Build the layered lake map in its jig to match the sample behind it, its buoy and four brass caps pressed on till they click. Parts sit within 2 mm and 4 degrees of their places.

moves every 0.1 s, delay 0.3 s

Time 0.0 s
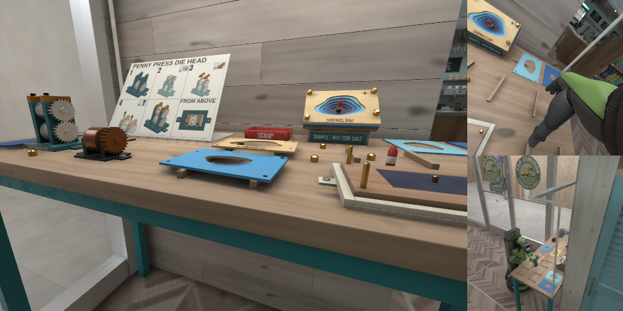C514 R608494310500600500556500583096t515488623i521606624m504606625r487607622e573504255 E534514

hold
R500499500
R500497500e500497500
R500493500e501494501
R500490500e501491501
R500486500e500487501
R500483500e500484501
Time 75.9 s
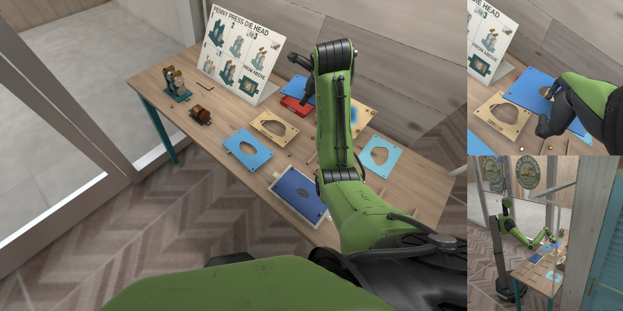C558 R559610374488599502560506579022t516520607i517570608m506545563r490543556e561609297 E492558

B443496563
B450497556
B460498544
B472499530
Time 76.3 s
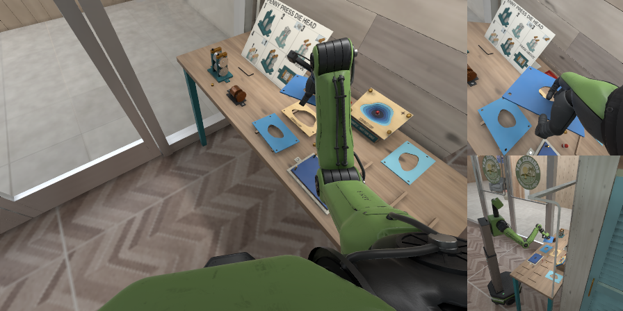C558 R559610374488599502560506579022t516520607i517570608m506545563r490543556e563609300 E492558

R501501502 B485499516
hold
hold
hold
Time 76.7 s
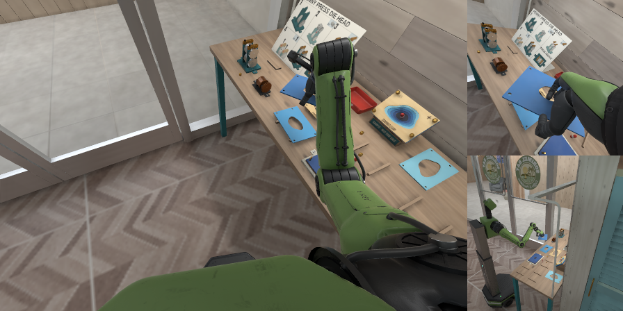C558 R559610374488599502560505579022t516520607i517570608m506545563r490543556e563609300 E492558

hold
hold
R500499498
hold
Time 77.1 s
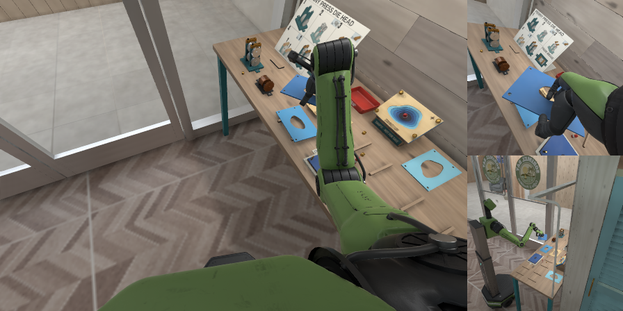C558 R559610374488599502561506579022t516520607i517570608m506545563r490543556e563609298 E492558

hold
hold
hold
R501504497501502500500 B500500500
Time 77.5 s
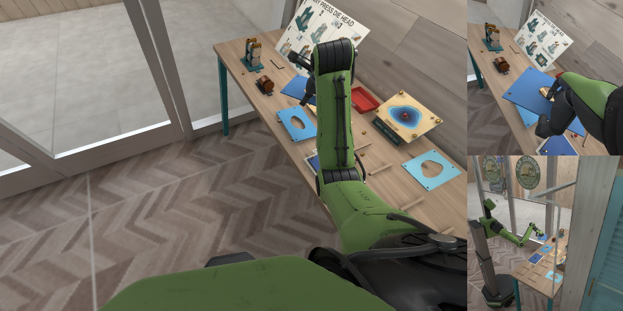C558 R559610374488599502561506579022t516520607i517570608m506545563r490543556e563609299 E492558

R504509494501504500500t501507498
R508518487502506501500
R511525480503509501500
R515531474504511501500
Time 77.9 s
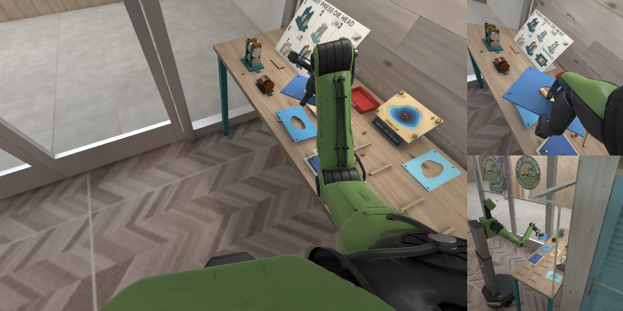C558 R559611373488599502561505579022t516520607i517570608m506545563r490543556e563610298 E492558

R517533470503512501500
R519534468502512500500
R519534468502511500500
R519533467502511500500
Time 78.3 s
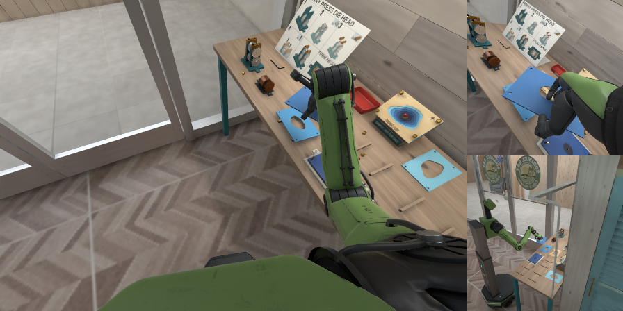C558 R564621366488599508570503571022t517520608i518570608m506545563r490543556e569616287 E492558

R520532466501511500500
R521530466500511500500
R521529466500510499500
R519525468501509499500
